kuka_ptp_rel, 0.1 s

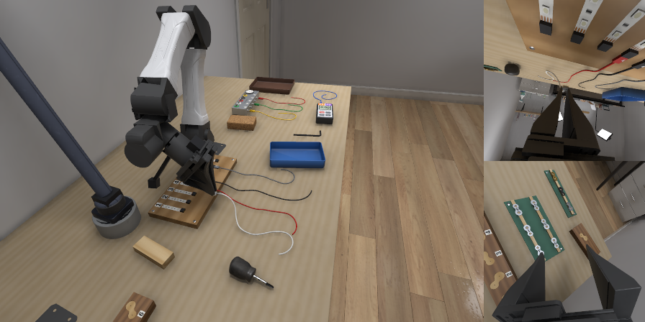R joints -45 -7 129 52 47 53, 315 -355 110, 54 43 -73, 84 -22 49, 75. L joints 78 -17 137 55 138 85, 198 124 68, 74 10 -66, -15 99 -2, 9. Camera 484 -270 512, -36 71 -60, 91 41 -6

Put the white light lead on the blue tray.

L: PTP_REL {A1 -2.16, A2 -1.80, A3 -2.99, A4 2.02, A5 -0.50, A6 -2.69}
L: GRIP(0.0)
